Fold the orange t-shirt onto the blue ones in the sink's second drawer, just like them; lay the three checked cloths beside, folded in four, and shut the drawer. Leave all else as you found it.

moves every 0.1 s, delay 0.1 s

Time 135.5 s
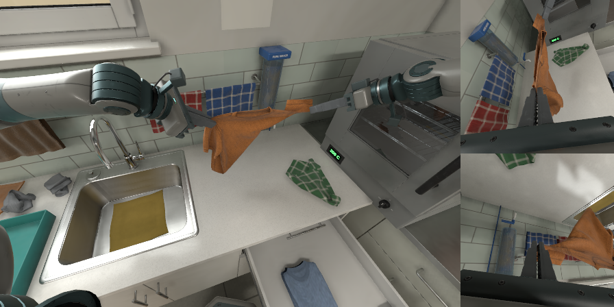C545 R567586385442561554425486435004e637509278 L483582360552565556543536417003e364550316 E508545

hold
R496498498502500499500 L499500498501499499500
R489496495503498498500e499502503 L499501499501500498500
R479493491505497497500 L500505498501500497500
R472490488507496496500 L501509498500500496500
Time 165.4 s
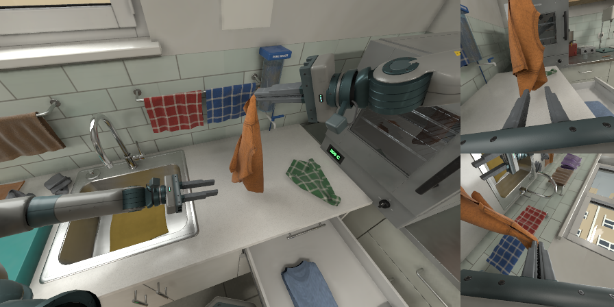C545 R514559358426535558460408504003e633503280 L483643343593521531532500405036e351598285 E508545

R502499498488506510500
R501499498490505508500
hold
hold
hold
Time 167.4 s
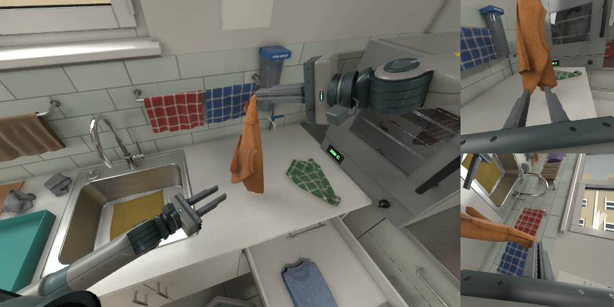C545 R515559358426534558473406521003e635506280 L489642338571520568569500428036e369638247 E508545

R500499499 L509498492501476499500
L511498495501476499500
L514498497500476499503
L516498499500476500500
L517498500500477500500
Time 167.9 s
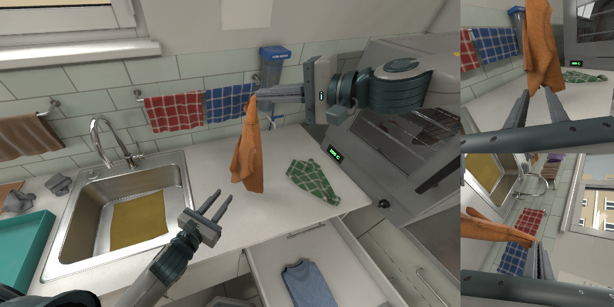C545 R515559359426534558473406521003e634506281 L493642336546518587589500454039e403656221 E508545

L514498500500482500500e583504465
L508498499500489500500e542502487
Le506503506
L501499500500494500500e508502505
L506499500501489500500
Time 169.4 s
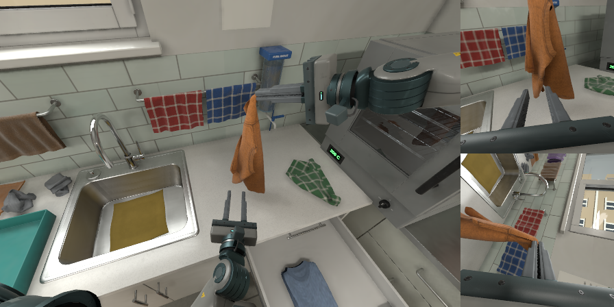C545 R515559359426534558473406521003e634506281 L503641337506518598600500494039e443660214 E508545

Le479508538
L496499500500499500500e475507542
L501499500500495500500e497504531
L508499499500488500500e529501515
L513498498500484500500
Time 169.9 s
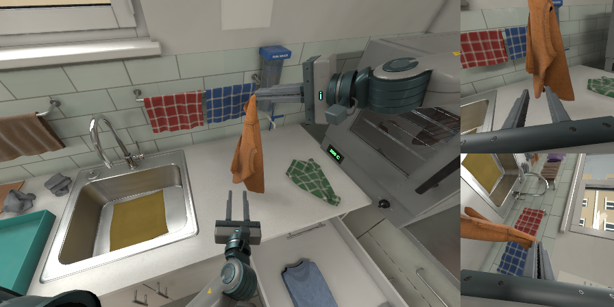C545 R515559359426534558473406521003e634506281 L504641337502518598600500498039e438663225 E508545

L514498497500484500500
L510497498500489500500
hold
hold
L498499499
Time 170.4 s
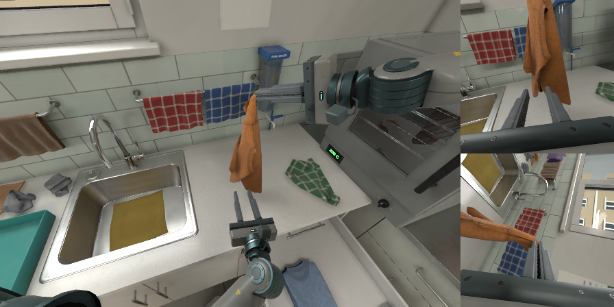C545 R514559359426534558473406521003e633506281 L507640337485518597599500515039e453662226 E508545

hold
hold
hold
hold
hold
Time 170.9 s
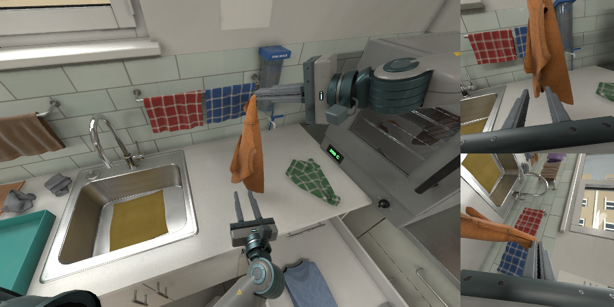C545 R515559359426534558473406521003e634506281 L508640336485518597599500515039e454662226 E508545

hold
hold
hold
hold
hold
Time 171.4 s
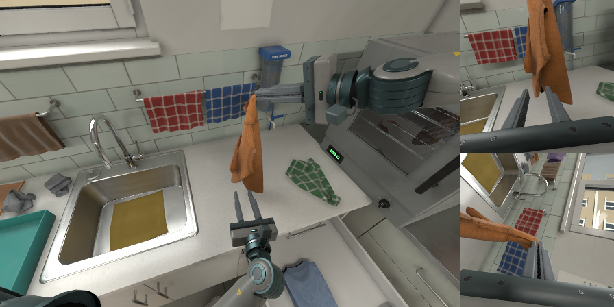C545 R515559359426534558473406521003e634506281 L508640336485518597599500515039e454662226 E508545

hold
L498500504
L497500508
L496500516
L495501521501500500497
L494501525
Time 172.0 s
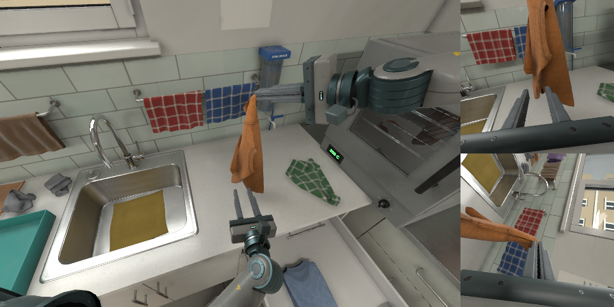C545 R515559359426534558473406521003e634506281 L507641339485518597599500515039e454662227 E508545

L494501526
L494501526500500499500
L494501525500500499497e499501523
L495501522
L495500517
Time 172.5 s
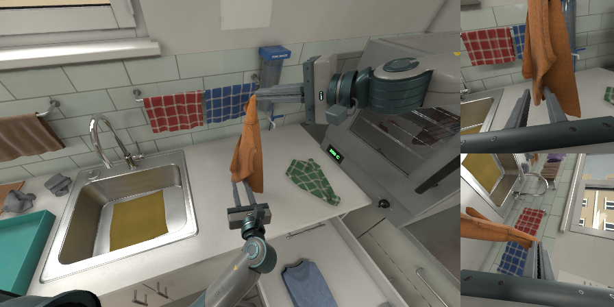C545 R515559359426534558473406521003e634506281 L505642350485517597599500516033e454662235 E508545

L496500511500500500500
hold
hold
hold
hold
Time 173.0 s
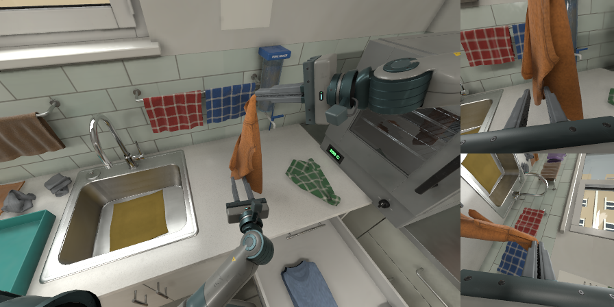C545 R515559359426534558473406521003e634506281 L504642354485517597599500516033e453663239 E508545

hold
hold
hold
L498499499
hold
hold
L498499499
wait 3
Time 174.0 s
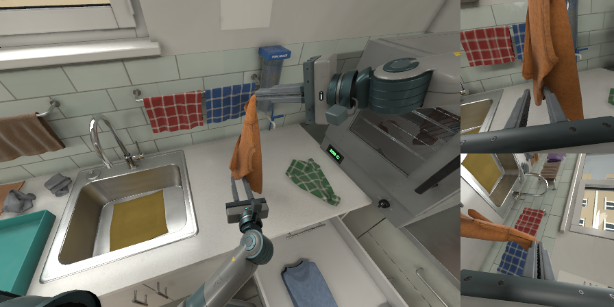C545 R515559359426534558473406521003e634506281 L504642354485517597599500516033e453663239 E508545

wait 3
L496499499500500500496
L493499500500500500490
L490499501
L490499503500500500490
L492499503
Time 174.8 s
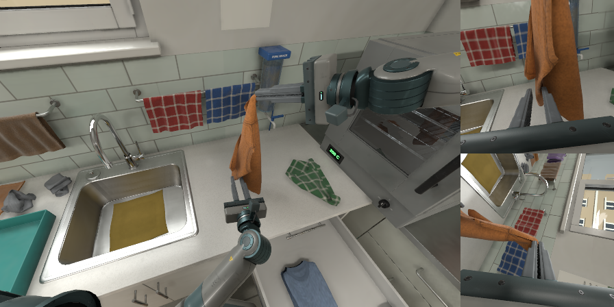C545 R515559359426534558473406521003e634506281 L503642354485517597599500516023e452663239 E508545

L494499503
hold
hold
hold
L499499499500500500494
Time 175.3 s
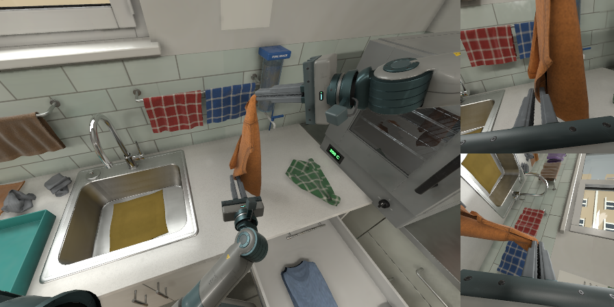C545 R515559359426534558473406521003e634506281 L501642355485517597599500516013e451663239 E508545

L499499499500500500494
hold
L499499499500500500495
hold
hold
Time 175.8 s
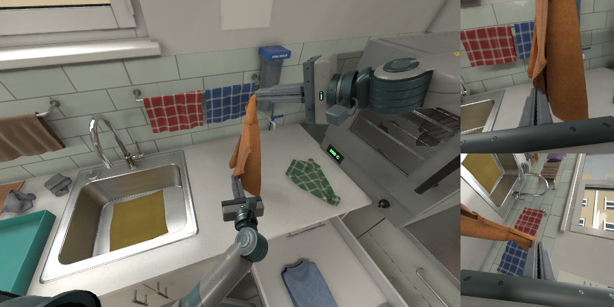C545 R515559359426534558473406521003e634506281 L501642355485517597599500516002e451663239 E508545

hold
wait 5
R501499500 L495497498500502499500
R503500501500501499500 L491493497499506500500
R507501502 L485487496497510500500
R509502503500501498500 L480483495496514500500
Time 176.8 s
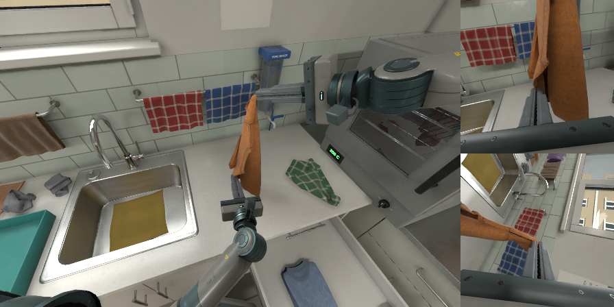C545 R515559359426534558473406521003e634506280 L500642355485517597599500515002e449663239 E508545

R511502503 L477480494495516500500
R512502504501501498500 L477479493496517500500e446499519
R513502504 L477478492496517500500e443496524
R514502504500501498500 L477477492496517500500e441493528
R513502504500501498500 L477478492495517501500e441489529
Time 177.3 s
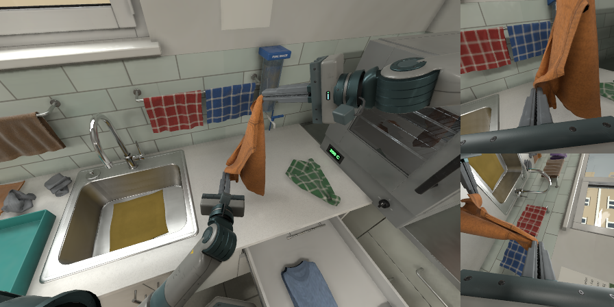C545 R520560361427536559471407521003e636506278 L492634353506524597600500493002e431663243 E508545

R512502504500501498500 L482482493496514501500e451488525
R508501503 L488488495
hold
hold
hold
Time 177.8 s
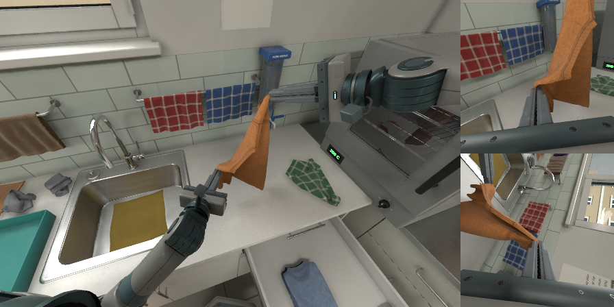C545 R525561363429537560470407521003e637505276 L486628351522528593597500477002e414660251 E508545

hold
hold
hold
L499499499500501500500
R498499498
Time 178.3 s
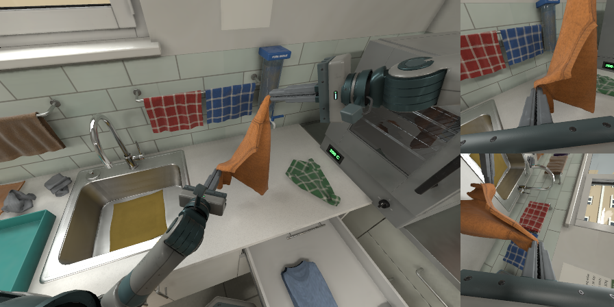C545 R525561363429537560470407521003e637505276 L486628351522528593597500477002e414660251 E508545

R497499498 L499499499
hold
hold
hold
R499499499
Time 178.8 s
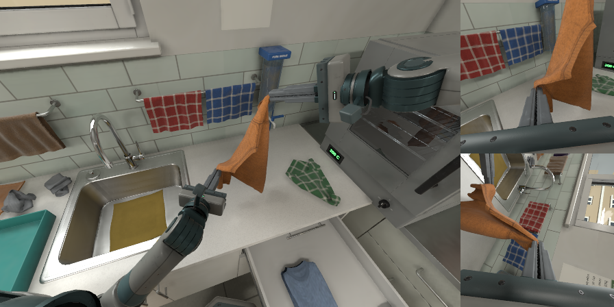C545 R524561362429537560469407521003e637505276 L486628351523528593597500476002e413660251 E508545

hold
hold
hold
hold
hold
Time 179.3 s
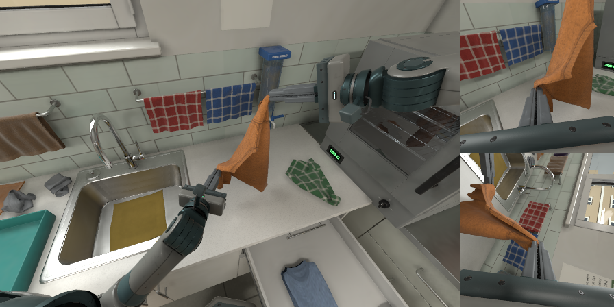C545 R524561363429537560470407521003e637505276 L486628351523528593597500476002e413660251 E508545

hold
hold
hold
hold
hold
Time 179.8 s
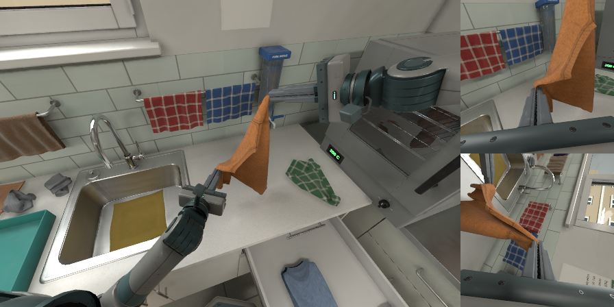C545 R524561363429537560469407521003e637505276 L486628351523528593597500476002e413660251 E508545

hold
hold
hold
hold
hold
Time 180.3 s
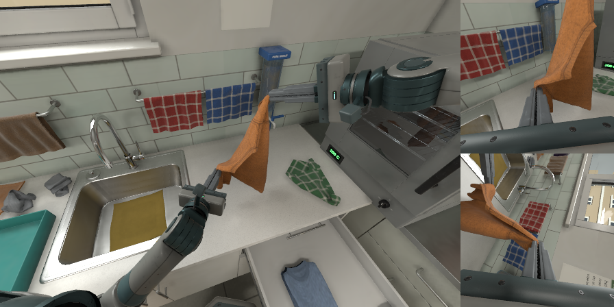C545 R524561363429537560469407521003e637505276 L486628351523528593597500476002e413660251 E508545

hold
hold
hold
hold
hold
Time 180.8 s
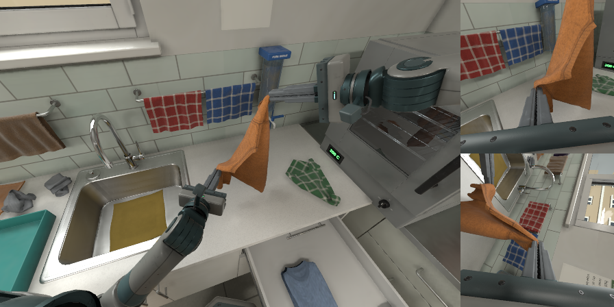C545 R524561363429537560469407521003e637505276 L486628351523528593597500476002e413660251 E508545

hold
hold
hold
hold
hold
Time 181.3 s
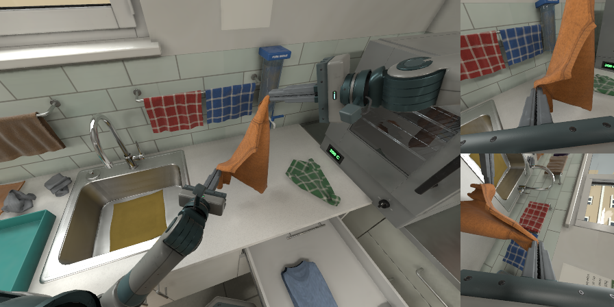C545 R524561363429537560469407521003e637505276 L486628351523528593597500476002e413660251 E508545

hold
hold
hold
hold
hold
hold
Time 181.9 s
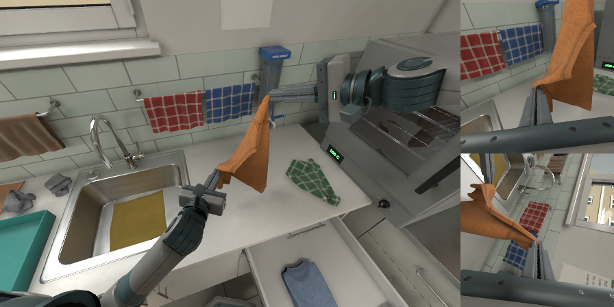C545 R524561363429537560469407521003e637505276 L486628351523528593597500476002e413660251 E508545

hold
hold
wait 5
R500500504500500499500 L498497505
R501500510500501499500 L496495513499500501500
R503501520500502498500 L493492523498501502500
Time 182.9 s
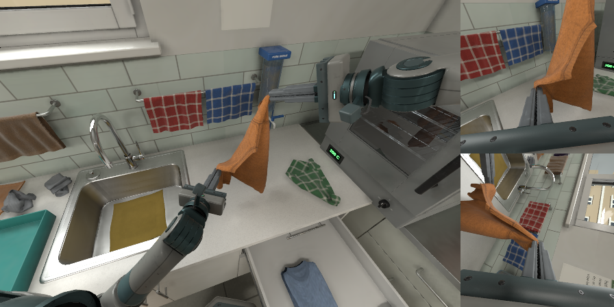C545 R525561363429537560469407521003e636505276 L486628352523528593597500476002e413660252 E508545

R505502527499502498500 L491491531498502504500
R506502532499502498500 L489489537498502504500
R507502533499503498500 L489487538497502505500
R508503533500503497500 L489483536497503506500
R510504533500504497500 L490480533497504509500e488477556
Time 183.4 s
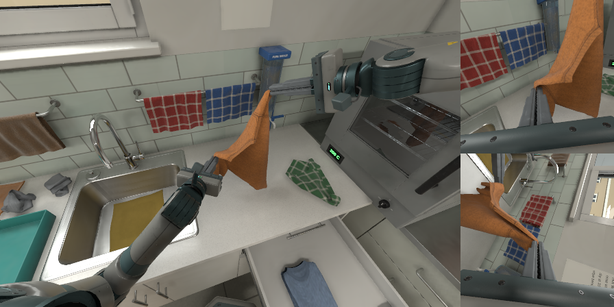C545 R527562374432540561467408523003e632503280 L482624365523533592597505474002e411657266 E508545

R512506532499504496500 L491474530497506511500e486472560
R514508533499504496500 L491471527497507514500e486467562
R515509533499504496500 L492468525497508516500
R516511533499504496500 L491466523497509517500
R517512531499504496500 L492465521497509517500
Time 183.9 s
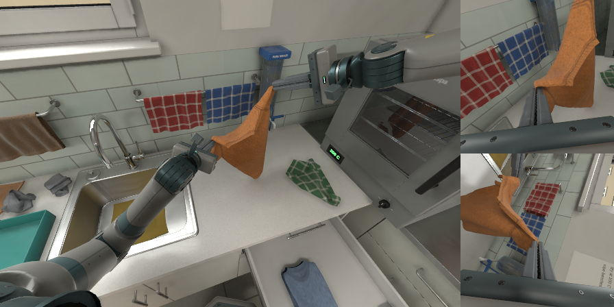C545 R531565387436544564464410526003e627501285 L479616375524539589593518467002e406646289 E508545

R520514529499504496500 L493464519497510517500
R523517525498505497500 L495462513498511517500
R526520521498505497500 L497460508499512517500
R529524518498505498500 L498458503499512517500
R530525516498505498500 L499457500499512517500
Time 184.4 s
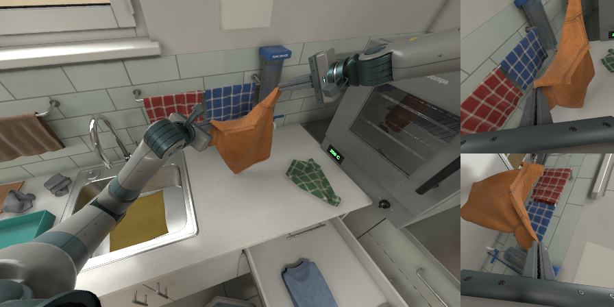C545 R540573399443548566462413530002e623502290 L477600383526549583579539453002e402629309 E508545

R532527515497505498500 L500457499499513518500
R531526514497505498500 L500458498499513517500
R527523512498504498500 L500463498500511515500e493451530
R521518509499503498500 L499471498500509512500e488455522
R513511505499502498500 L498481498e489465514
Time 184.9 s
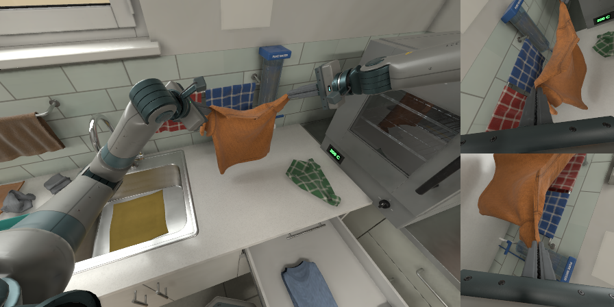C545 R551582405447552567462415535002e623507293 L477586383527555579562553442002e401610324 E508545

hold
hold
R500499499
hold
L500499499
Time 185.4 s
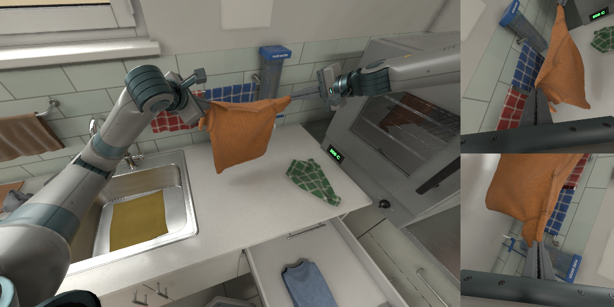C545 R555585406449553568461416537002e624508293 L477581383527557577555557439002e398601327 E508545

hold
hold
R500499498
R501499498 L501499498
hold
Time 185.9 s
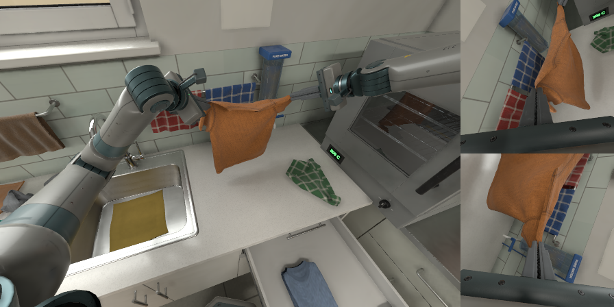C545 R555585406449553568461416537002e623508293 L477581383527557578555557439002e398601327 E508545

hold
hold
hold
hold
hold
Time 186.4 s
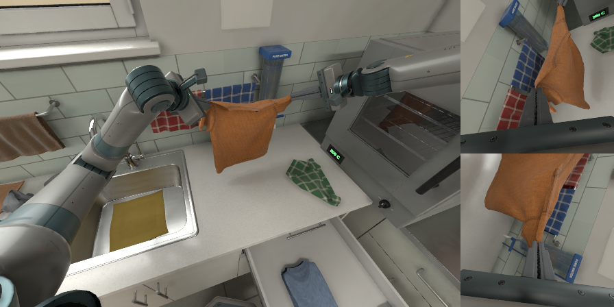C545 R555585406449553568461416537002e624508293 L477581383527557577555557439002e398601327 E508545

hold
hold
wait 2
R498501503 L498500504501500501500
R496503509 L495501510501499502500
R493507517501501499500 L492504518502498503500
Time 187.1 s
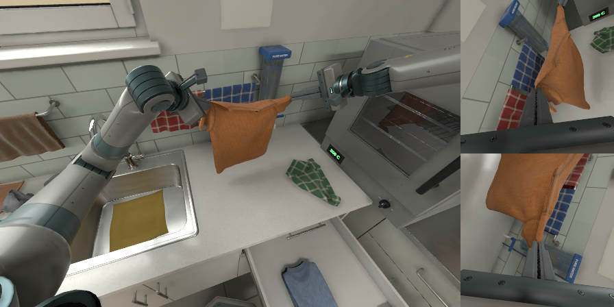C545 R555585407449553568461416537002e624508294 L477581383527557578555557439002e398601328 E508545

R490510524502502498500 L489506525503498504500
R489512528502502497500 L488507529504498505500
R488513529503502497500 L487507531504497505500
R489514529503502497500 L488507530505497505500
R490515527 L489509529505497505500
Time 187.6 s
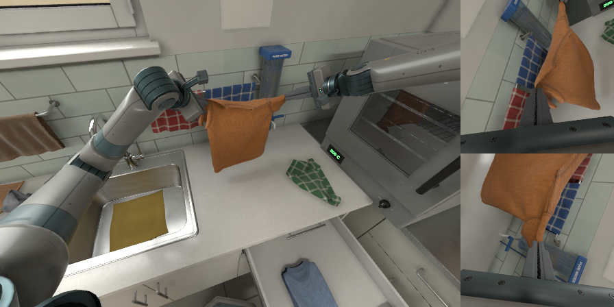C545 R552589416452553569459416536002e618512301 L473584393521556580554562443002e396601326 E508545

R492518523501502498500 L490514524
R493522518 L492519519502499503500
R495527513500501498500 L494525513500499502500
R497531508 L496530508
R498532504499501499500 L498532504499500501500
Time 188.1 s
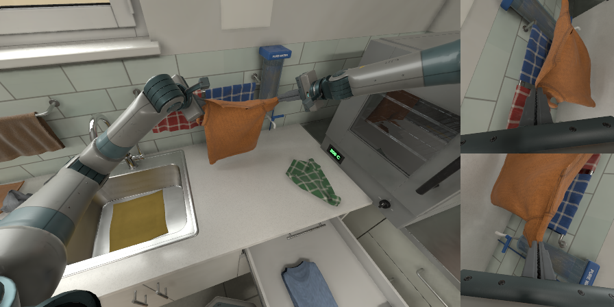C545 R548596425454554571458417536002e611519309 L470589402517554583552566446002e394603324 E508545

R500532501499501499500 L500533501498500500500
R501531496498500499500 L501530496498500500500
R502528491498500499500 L503528490497500500500
R504524484498500499500 L505525482497500500500
R506521478498500499500 L507523475496501500500
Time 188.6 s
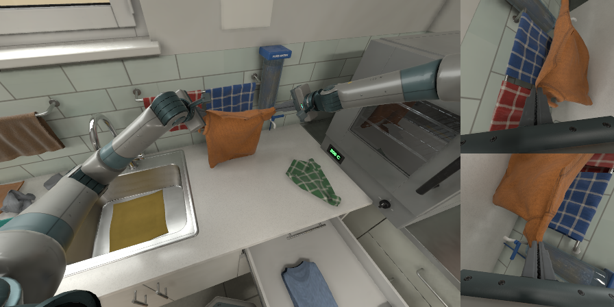C545 R548610426456556570456418537002e611528312 L469603403516556581552565445002e392610319 E508545

R508519474497500499500 L508521471496501500500
R508518473497499499500 L509520469495501500500
R508518472497499499500 L509519469495500500500
R508518473497499499500 L509520469495500500500
R508519472497500499500 L509520470496500500500
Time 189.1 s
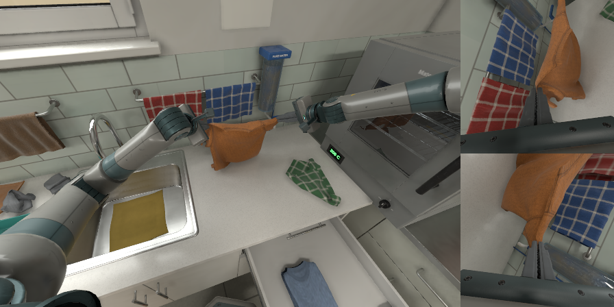C545 R551619417456559568455420540002e616531310 L472612393517561578552562441002e393615316 E508545

R508519472497500499500 L509520469496501500500
R507519472497500499500 L508520469496501500500
R507519472497499499500 L508520469496501501500
R508519472497499499500 L508520470495500501500
R507519472497499499500 L508521470495500501500
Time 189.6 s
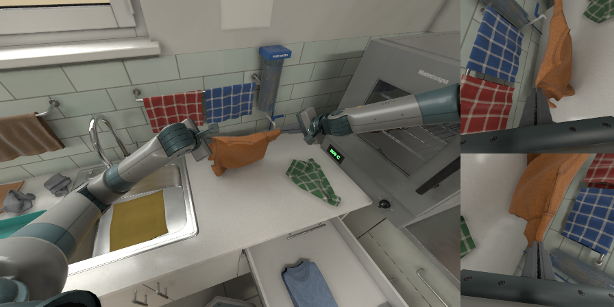C545 R553626408457562566454422543002e622532306 L476619382517564575551559438002e394620313 E508545

R507519472497500499500 L508521470
R507519472497500499500 L508521470496501500500
R507520472497500498500 L508520470496501500500
R508520472 L508521470496501500500
R508520473497499499500 L508521470496500500500
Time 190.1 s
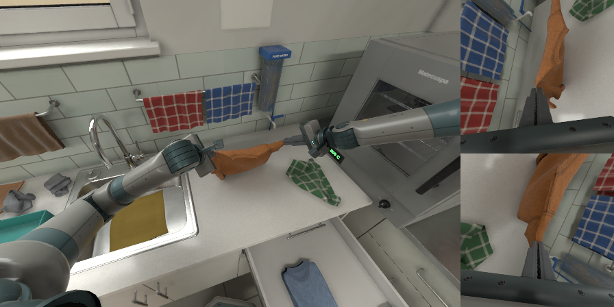C545 R557634396457565563453425546002e627535303 L479629370517569570551555434002e396626309 E508545

R508519472497499499500 L508521470496500500500
R508519472497499499500 L509521470496500501500
R506519472497500499500 L508520470496501501500
R506517477 L507517474496500500500
R504513481498500499500 L505514479497500500500
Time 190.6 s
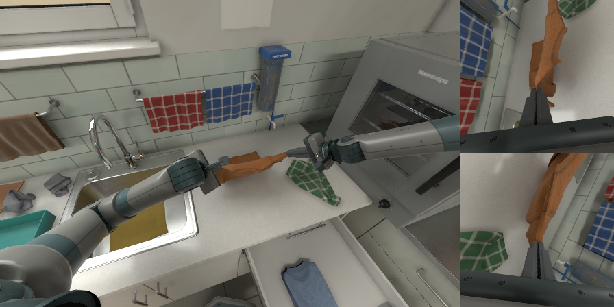C545 R560642387458568560451427548002e632539299 L482636360517572567550552431002e399632304 E508545

R502507488
R501503493 L501504493
hold
hold
hold
